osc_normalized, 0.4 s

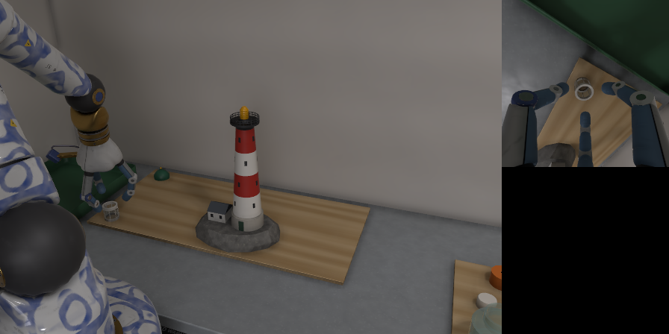R 437 218 65, 14 8 -99, 99 -1 14, 57, tips 0 -37 146, 32 18 147, -32 18 146. Base. Camera -274 -427 571, 83 35 -44, 38 -92 -2

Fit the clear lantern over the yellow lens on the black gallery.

[0.008, 0.004, -0.090, 0.000, 0.000, 0.000, 0.31, 0.000, 0.025, 0.000, -0.032, -0.019, 0.000, 0.026, -0.012, 0.000, 0.000, 0.000, 0.000]
